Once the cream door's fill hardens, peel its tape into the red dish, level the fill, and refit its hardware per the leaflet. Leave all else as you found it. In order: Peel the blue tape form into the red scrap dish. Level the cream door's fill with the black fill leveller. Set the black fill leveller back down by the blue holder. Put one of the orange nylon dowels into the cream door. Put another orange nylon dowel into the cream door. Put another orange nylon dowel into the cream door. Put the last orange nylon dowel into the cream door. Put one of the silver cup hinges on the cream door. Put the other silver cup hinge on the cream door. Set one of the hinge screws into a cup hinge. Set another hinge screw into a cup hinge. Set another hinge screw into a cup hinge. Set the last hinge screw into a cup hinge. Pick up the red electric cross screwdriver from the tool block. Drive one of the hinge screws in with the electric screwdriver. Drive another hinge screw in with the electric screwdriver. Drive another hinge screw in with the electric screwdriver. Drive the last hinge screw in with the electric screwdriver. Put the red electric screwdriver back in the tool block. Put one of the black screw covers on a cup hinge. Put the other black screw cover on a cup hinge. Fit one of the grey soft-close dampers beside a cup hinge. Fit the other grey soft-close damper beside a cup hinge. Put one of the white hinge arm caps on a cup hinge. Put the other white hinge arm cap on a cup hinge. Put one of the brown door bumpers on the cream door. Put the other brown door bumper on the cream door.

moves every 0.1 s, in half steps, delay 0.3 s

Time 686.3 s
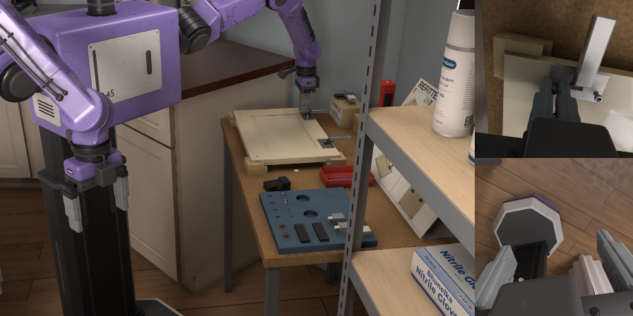C526 R439641479500600500433500425094e384524484 L560676711500600500516500401008e526565659

L500498500500500500500
L500498500
hold
hold
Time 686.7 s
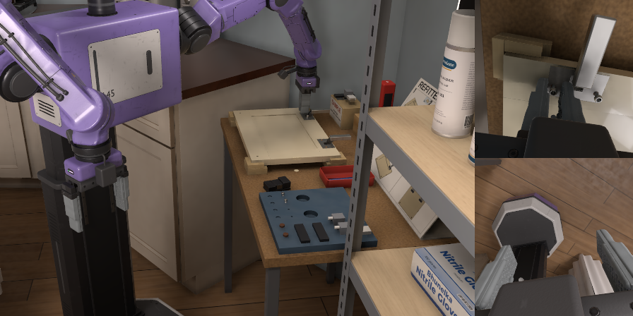C526 R439641479500600500433500425094e384524484 L560677711500600500515500401015e526565659

L499474493
L497452480
L491446443
L483458404
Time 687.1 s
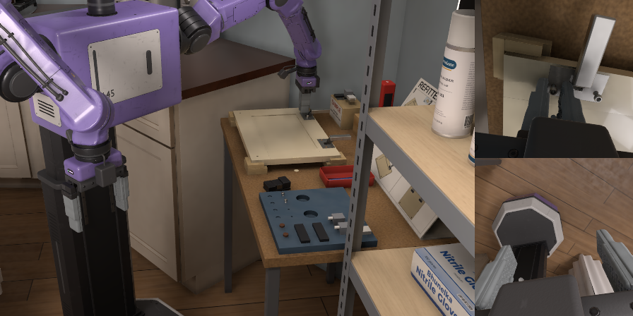C526 R439641479500600500433500425094e384524484 L560676711500600500515500401015e526565659

L476476371
L474488356
L473496349
L471500347
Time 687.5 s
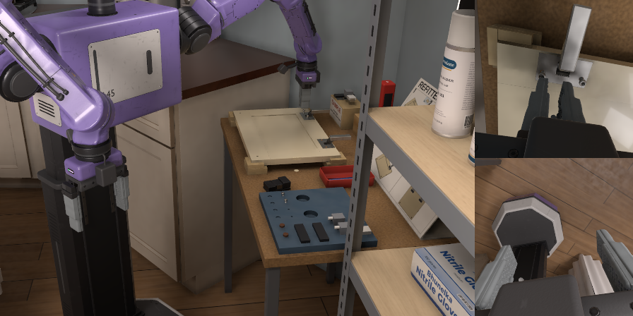C526 R439641479500600500433500425094e384524484 L559669703500600500515500401015e526553651

L471500347
L471500347499500501503
L471500347
L473500346
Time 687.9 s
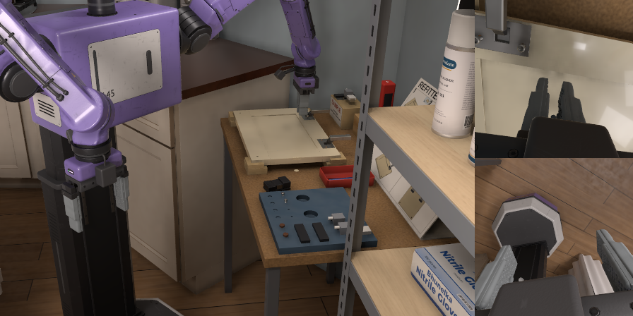C526 R439641479500600500433500425094e384524484 L555669680500600500515500401015e526543640

L471500347
L471500347
L471500347
L471500347
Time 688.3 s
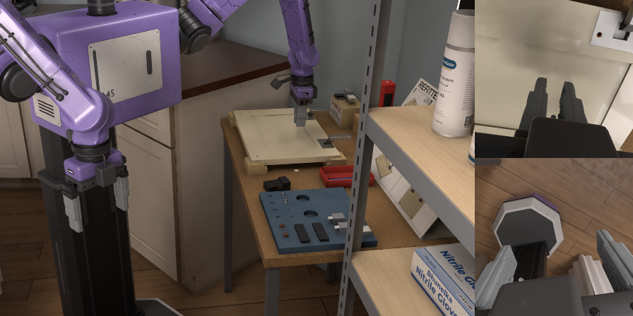C526 R439641479500600500433500425094e384524484 L551669657500600500515500401018e525537629

L471500347
L473500349
L473500349e477492393
L473500349e471496387
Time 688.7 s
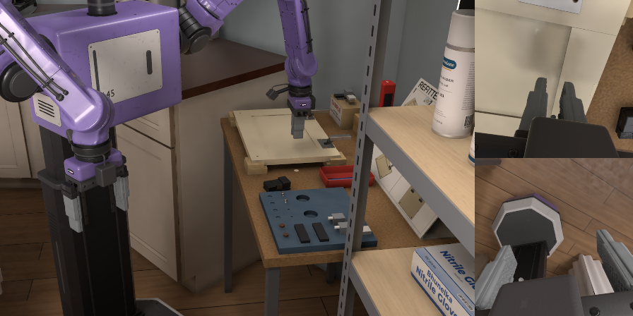C526 R439641479500600500433500425094e384524484 L547668634500600500515500401018e523534616

L471500347e463498384
L473500346
L473500346
L474500347499500501503
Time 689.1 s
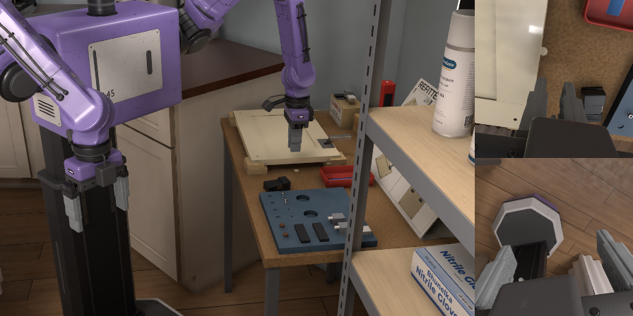C526 R439641479500600500433500425094e384523484 L543668611500600500515500401018e519533599

L473504349
L474510356
L478524380
L484534414
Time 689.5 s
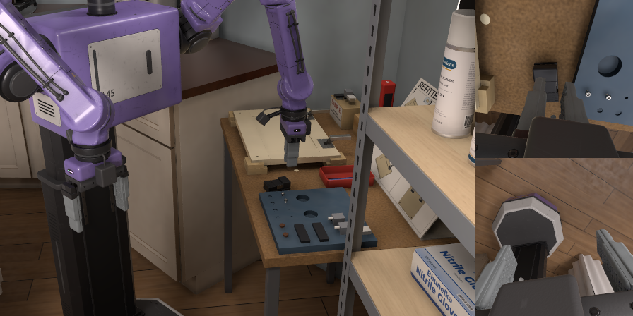C526 R439641479500600500433500425094e384523484 L539669588500600501516501401021e510535581

L491532449
hold
L501508490499500499500
hold
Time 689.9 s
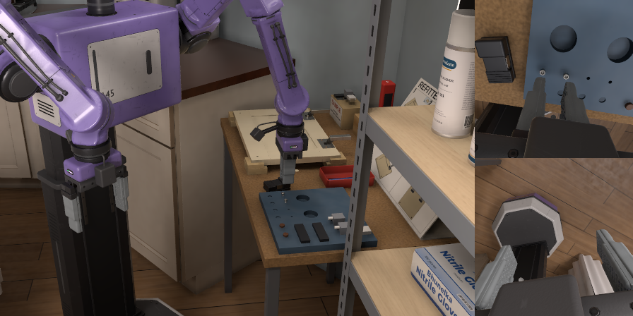C526 R439642479500600500433500425094e384523484 L535672570499600501516501401021e505540570

hold
hold
L500518500
L503536500
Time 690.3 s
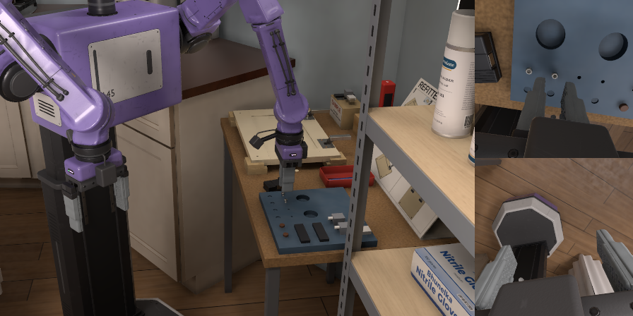C526 R439641479500600500433500425094e384523484 L535674568500600500516500401021e505540570

L501550499
L501552499
L500540500
L500526500
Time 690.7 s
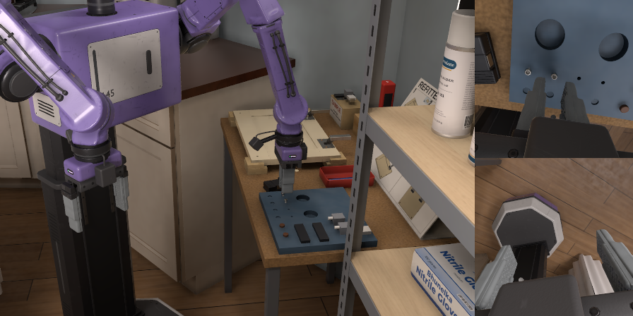C526 R439641479500600500433500425094e384523484 L535677568500600500516500401021e508543570

L500514500
hold
L500502500
L500500500500500500494
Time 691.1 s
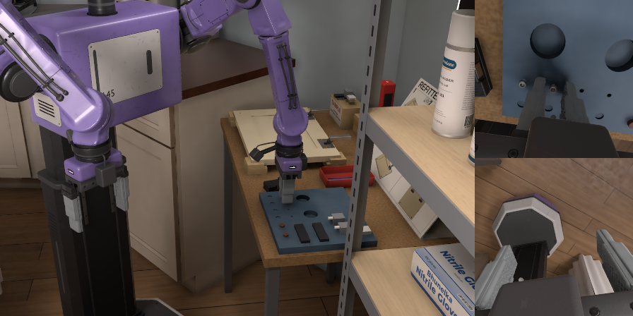C526 R439642479500600500433500425094e384523484 L535683568500600500516500401021e512547570

hold
L500500500500500500494
hold
L500500500500500500497
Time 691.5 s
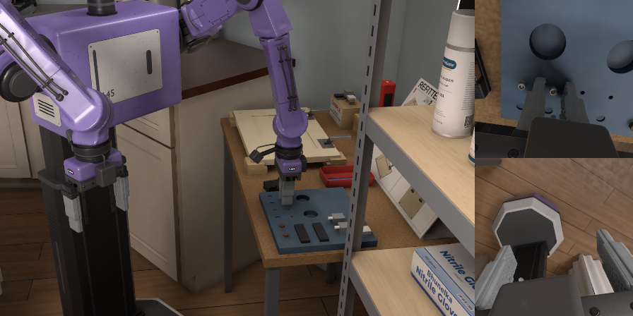C526 R439642479500600500433500425094e384523484 L535683568500600500516500401015e512547570

hold
L500500500500500500497
hold
hold
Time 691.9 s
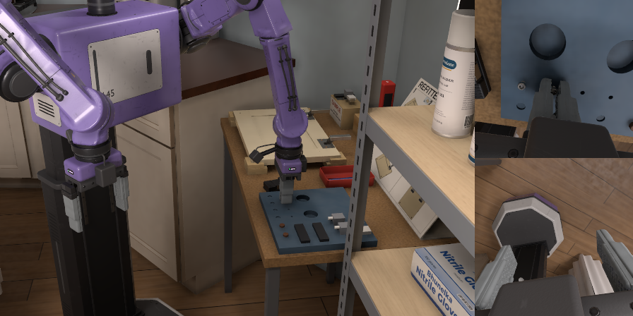C526 R439641479500600500433500425094e384523484 L535683568500600500516500401008e512548570

hold
L501474501
L504448507
L513422527e459440519
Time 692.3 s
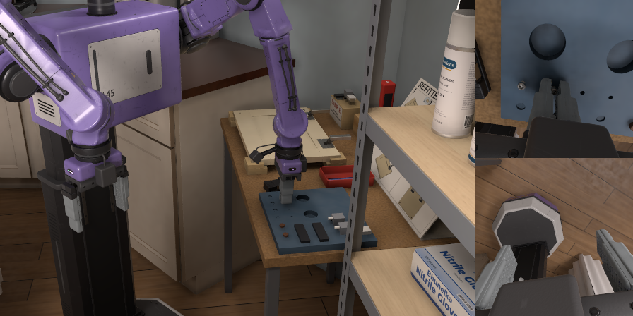C526 R439641479500600500433500425094e384523484 L535683568500600500516500401008e512548570

L523412554e465434533
L537420582e487442550
L548438604e512454562
L557458619e533470569
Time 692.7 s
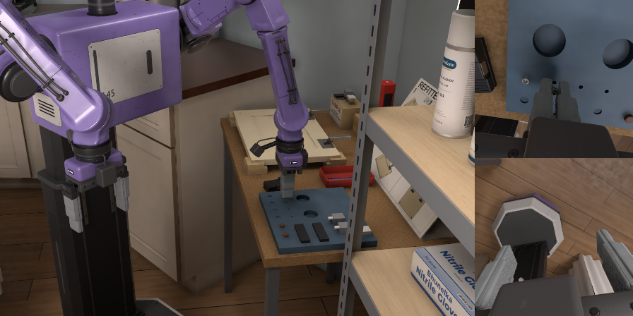C526 R439642479500600500433500425094e384524484 L536676570500600500515500401008e508540572

L561474626500500500500e544482575
L561484628e550494575
L561490628e553502575
L560496630e551508573
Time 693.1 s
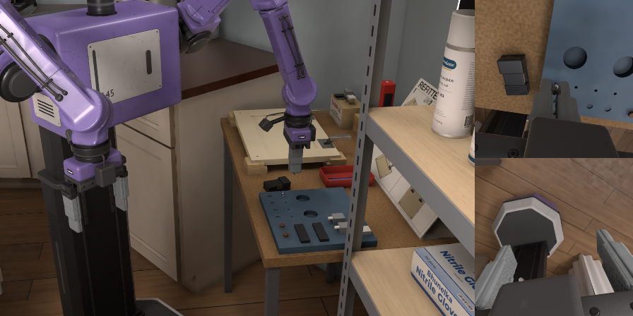C526 R439641479500600500433500425094e384523484 L543666585500600500516500401008e511534582

L561498631e551514573
L561500631e548518573
L561500631e546522573
L561500631e543526571
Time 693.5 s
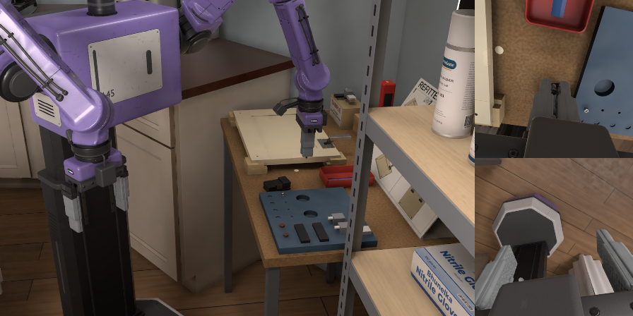C526 R439641479500600500433500425094e384524484 L553665604500600499515499401008e519535594

L561502631
L558514626
L553526614
L538544583
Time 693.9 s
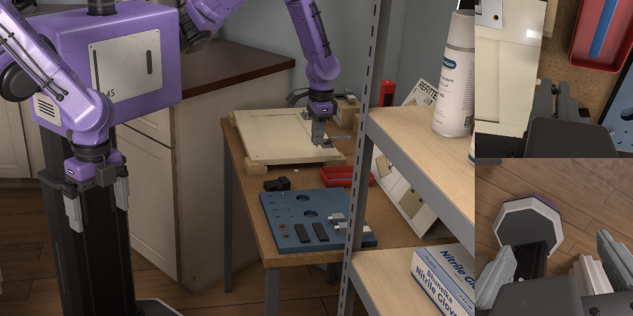C526 R439642479500600500433500425094e384524484 L562665624500600499515499401008e526538605

L523552551
L510542521
hold
hold
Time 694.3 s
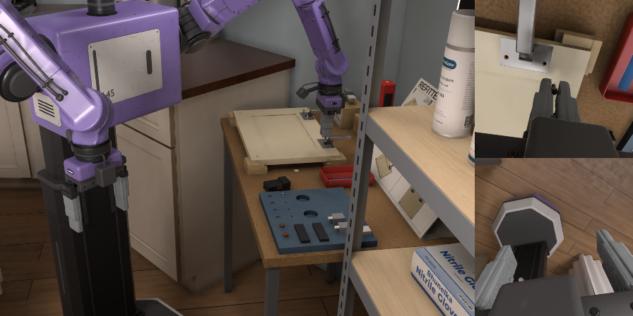C526 R439641479500600500433500425094e384524484 L570669640500600499515500401008e532545615

hold
hold
hold
L500504500
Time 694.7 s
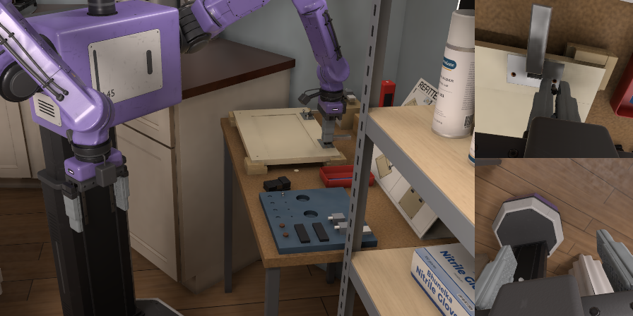C526 R439642479500600500433500425094e384523484 L571673642500600500516500401008e533547616

L499508499
L499512499
L499516499
L500514500
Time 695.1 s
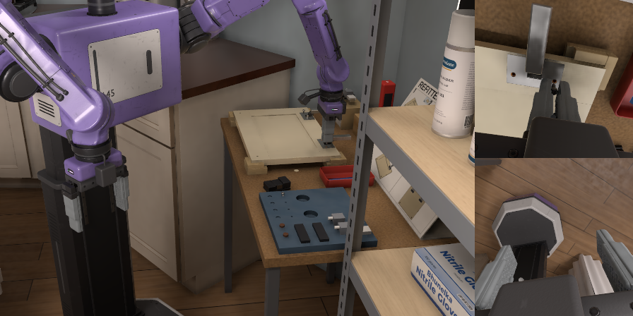C526 R439641479500600500433500425094e384523484 L571673642500600500516500401008e533548616

L500512500
L500510500
L500510500
hold
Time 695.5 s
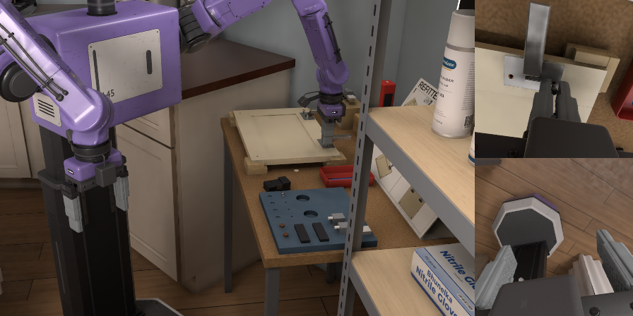C526 R439641479500600500433500425094e384523484 L571675642500600500516500401008e534549617

hold
hold
hold
L500502500499500501507
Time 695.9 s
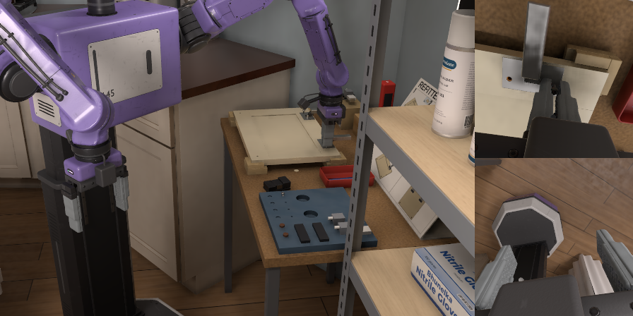C526 R439642479500600500433500425094e384523484 L571676642500600500516500401008e535550617

L500500500
hold
hold
hold
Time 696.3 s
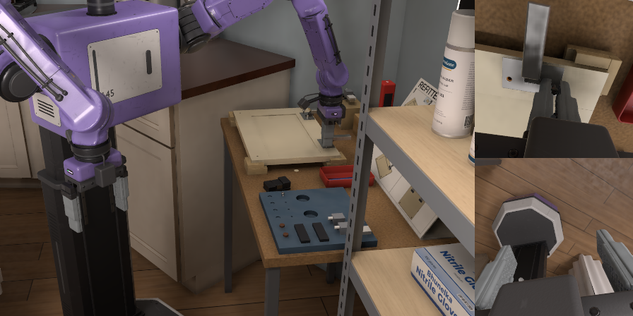C526 R439642479500600500433500425094e384523484 L571676642500600500516500401008e535550617

hold
hold
hold
hold
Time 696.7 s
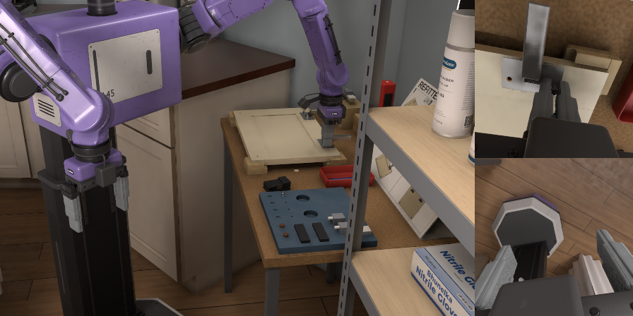C526 R439642479500600500433500425094e384523484 L571676642500600499516499401015e535550617

L496474493
L489452480
L472446449
L450458417
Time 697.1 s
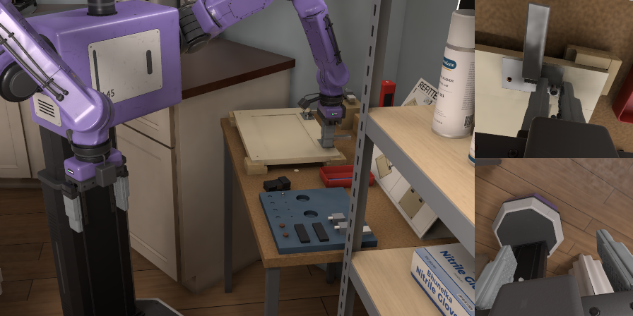C526 R439641479500600500433500425094e384523484 L571676642500600499516499401015e534549617

L435478387e460454427
L426490373501500501503
L425498369
L422500369
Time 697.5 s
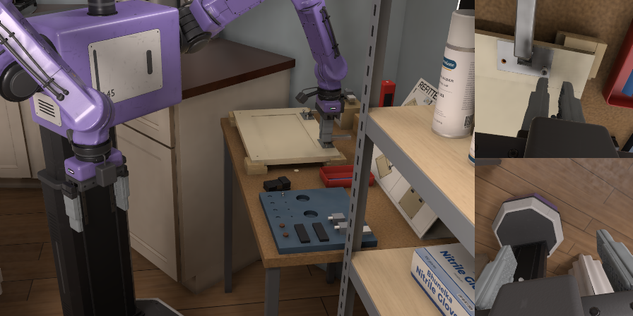C526 R439641479500600500433500425094e384523484 L567669634500600499516499401015e529541610

L422500369500500500500
L420500367
L420500367
L422500369500500500503
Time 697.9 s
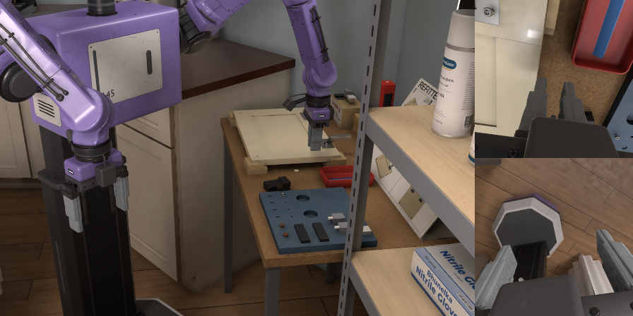C526 R439642479500600500433500425094e384524484 L555669614500600500516500401018e523537598

L423504370
L426510376
L440524398
L457534427
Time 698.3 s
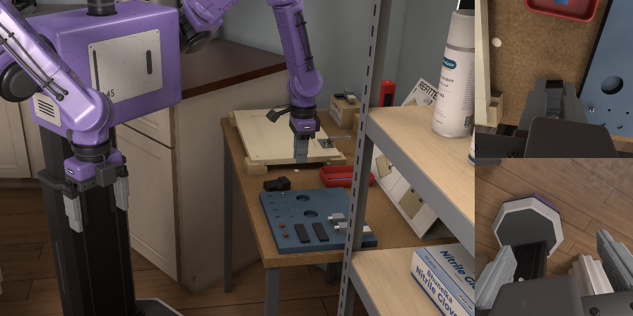C526 R439641479500600500433500425094e384523484 L543669594500600501516501401021e514535586

L476532456
hold
hold
hold
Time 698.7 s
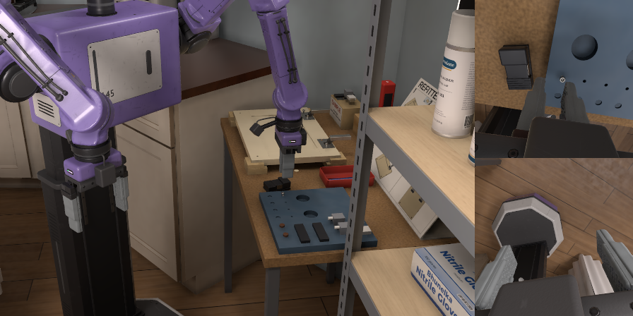C526 R439642479500600500433500425094e384524484 L534672579500600501516501401021e510537577

hold
L500518500
L501536499
L500550500
